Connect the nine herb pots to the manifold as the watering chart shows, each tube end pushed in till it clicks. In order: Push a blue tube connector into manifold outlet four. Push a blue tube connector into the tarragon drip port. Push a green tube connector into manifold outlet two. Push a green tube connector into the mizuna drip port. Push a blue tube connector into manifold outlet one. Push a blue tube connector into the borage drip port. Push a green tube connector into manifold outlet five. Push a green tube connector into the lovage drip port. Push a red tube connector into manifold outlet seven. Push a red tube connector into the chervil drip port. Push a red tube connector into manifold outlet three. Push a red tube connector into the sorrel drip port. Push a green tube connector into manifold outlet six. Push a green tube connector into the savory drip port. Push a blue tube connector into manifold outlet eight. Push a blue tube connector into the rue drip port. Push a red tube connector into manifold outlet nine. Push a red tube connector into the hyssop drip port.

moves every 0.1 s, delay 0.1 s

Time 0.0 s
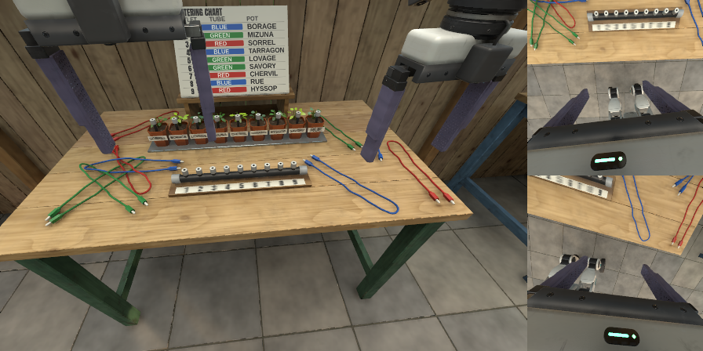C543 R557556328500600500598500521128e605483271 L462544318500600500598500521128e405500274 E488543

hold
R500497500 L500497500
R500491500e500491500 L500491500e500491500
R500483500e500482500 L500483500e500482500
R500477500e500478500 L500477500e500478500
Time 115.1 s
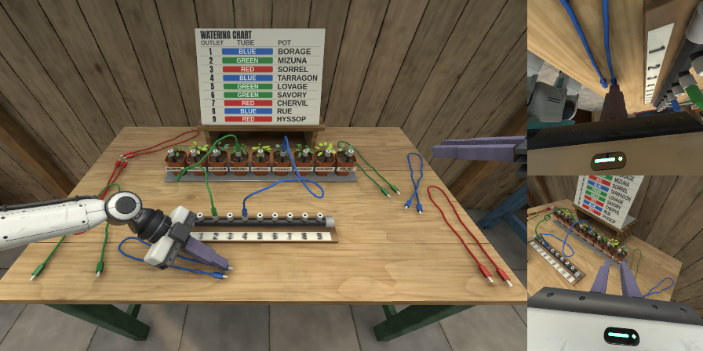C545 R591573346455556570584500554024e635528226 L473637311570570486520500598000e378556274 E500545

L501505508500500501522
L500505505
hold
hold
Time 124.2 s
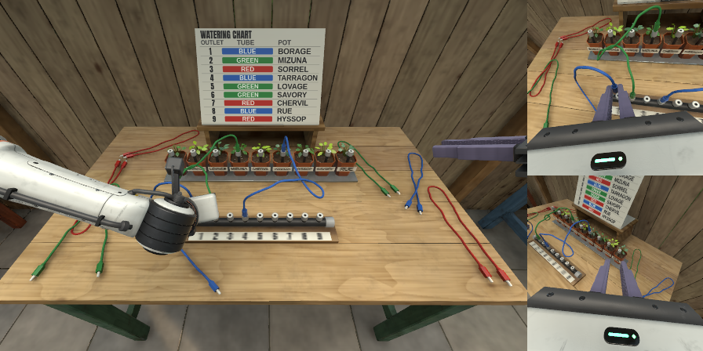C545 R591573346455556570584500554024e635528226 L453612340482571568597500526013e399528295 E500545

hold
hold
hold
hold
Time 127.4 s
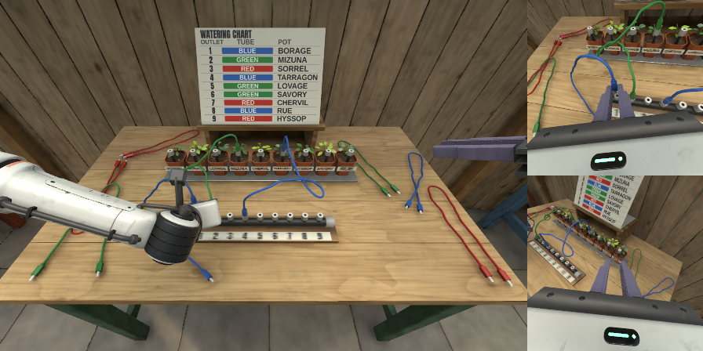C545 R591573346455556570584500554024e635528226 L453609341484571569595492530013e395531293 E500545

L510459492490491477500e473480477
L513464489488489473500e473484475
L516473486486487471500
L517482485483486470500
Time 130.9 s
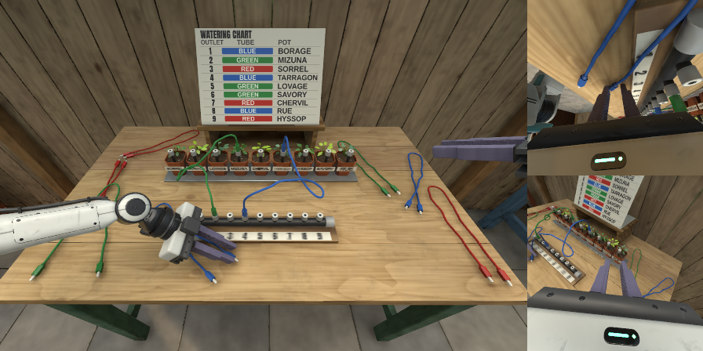C545 R591573346455556570584500554024e635528226 L477639319570571497503501600026e380559275 E500545

L499492500
L496485500500500500536
L490479501
L486477501
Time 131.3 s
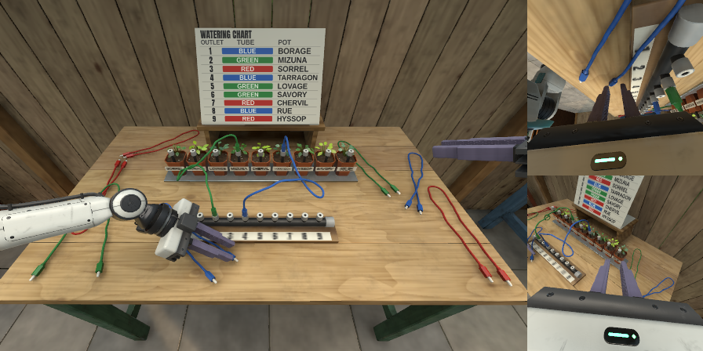C545 R591573346455556570584500554024e635528226 L475633319570571497503501600026e377556273 E500545

L484482501
L487488500
L492494500
L497497500
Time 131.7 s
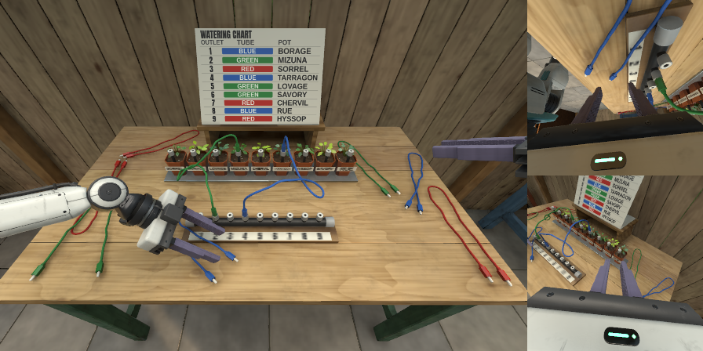C545 R591573346455556570584500554024e635528226 L470628319570571497503501600062e374553270 E500545

hold
hold
hold
L500494500500500500462
L500485501500502501500
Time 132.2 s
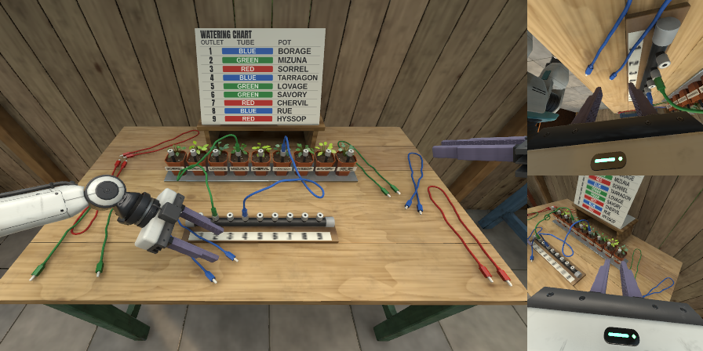C545 R591573346455556570584500554024e635528226 L470626319570571497503501600062e374553269 E500545

L499475503503508506500
L498471505505515511515
L496481508505522514500e519482530
L495496510504526515500e529488537
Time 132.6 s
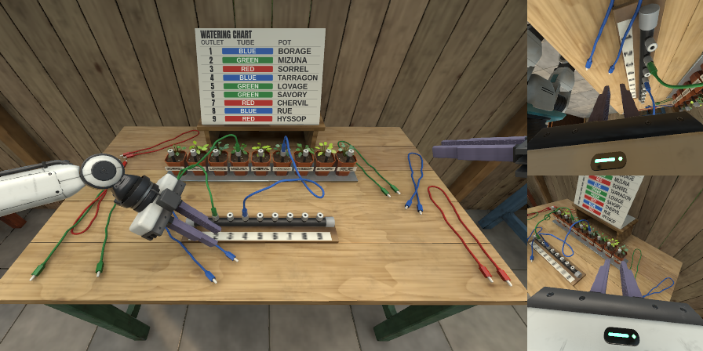C545 R591573346455556570584500554024e635528226 L469617321561579490519497598024e378546277 E500545

L497515508503526513500e533497535
L500528505501522510500
L501530501500514507500
L501524499501506503500
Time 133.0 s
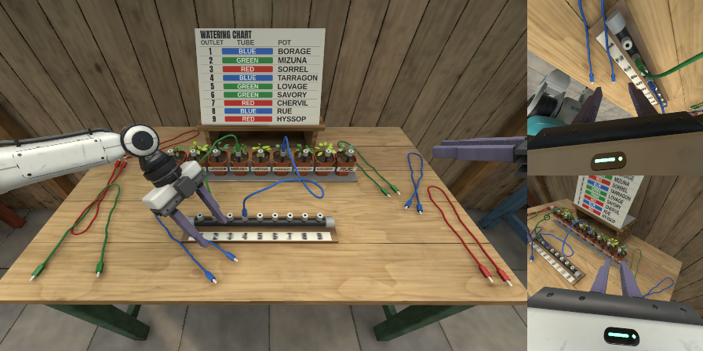C545 R591573346455556570584500554024e635528226 L468624324540588475553501585062e391548289 E500545

L501515499501502501500
L501507499
hold
L500501500
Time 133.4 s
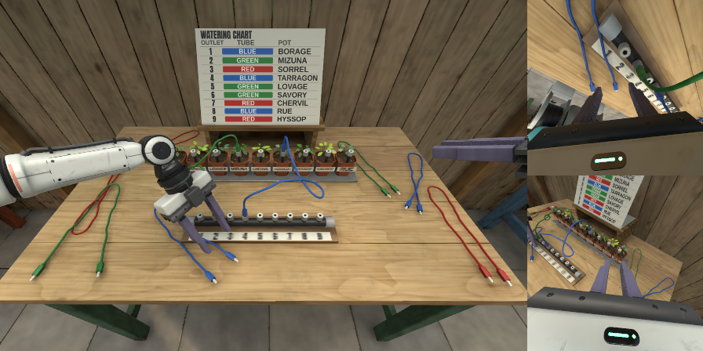C545 R591573346455556570584500554024e635528226 L468630323537589474556501583062e392550290 E500545

hold
hold
L507504496502499502465
L513509491503499505500
L515513489503499506500
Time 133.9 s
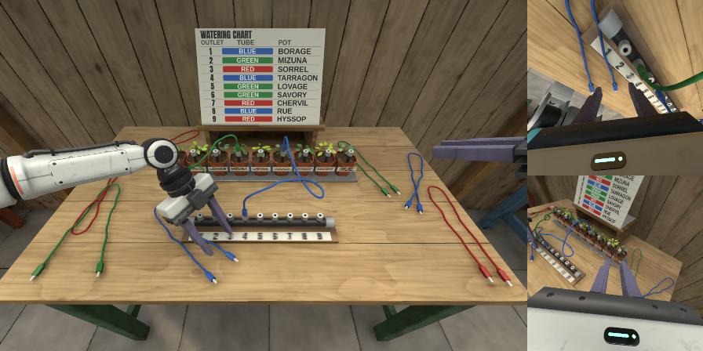C545 R591573346455556570584500554024e635528226 L471632321534591476555501584062e393550291 E500545

L513515491503499505500
L510515493
L506514496501500501500
L503513498
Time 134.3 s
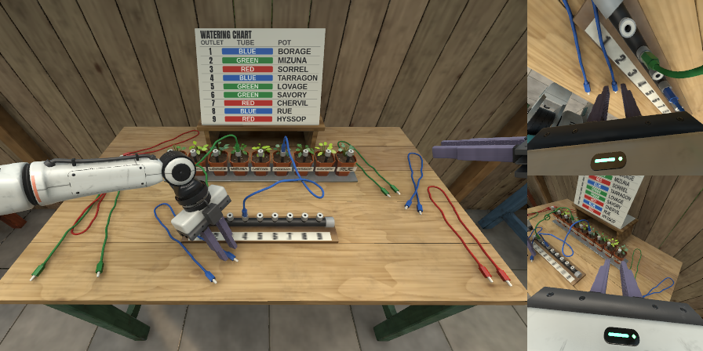C545 R591573346455556570584500554024e635528226 L476639318530593479554501584027e396552292 E500545

L501510499
L499505500
L499502500500500499473
hold
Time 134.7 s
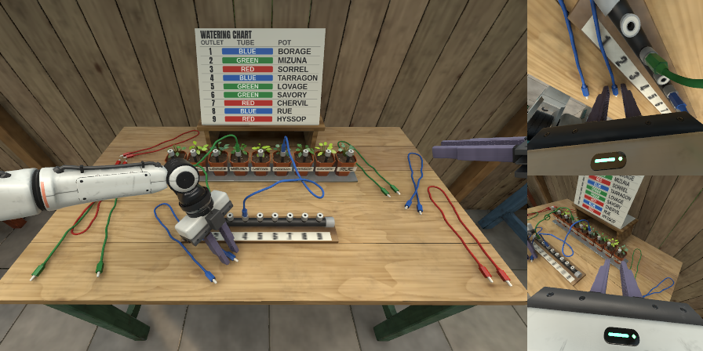C545 R591573346455556570584500554024e635528226 L475641318530593479554501584027e397553292 E500545

hold
hold
L500498500
L500491501501500501500e499491502
